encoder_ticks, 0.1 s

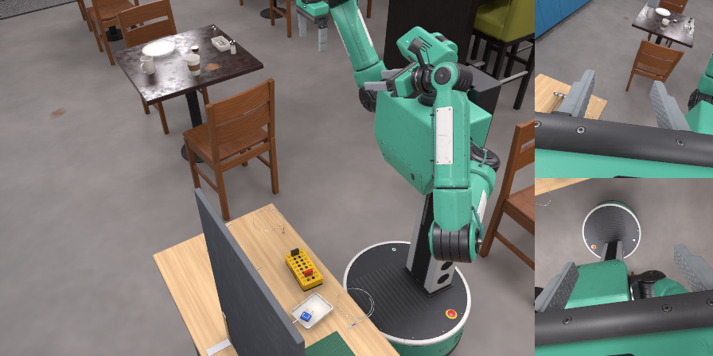R joints 168 29 -121 81 -27 115 -132, 380 -189 732, 0 0 -100, 0 -100 0, 110. L joints 103 38 -25 118 -71 82 32, 343 99 723, 32 -88 -35, -94 -35 1, 64. Torso joints 638. Base. Camera 1028 1004 1363, -27 -71 -65, -91 42 -7
3964,2375,676,2975,1739,3360,550,110,3224,2479,1765,3392,1241,2977,2406,64,638,0,0,2048

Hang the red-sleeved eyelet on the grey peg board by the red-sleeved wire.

3964,2375,676,2975,1739,3360,550,110,3191,2492,1715,3446,1168,2947,2497,30,638,0,0,2048
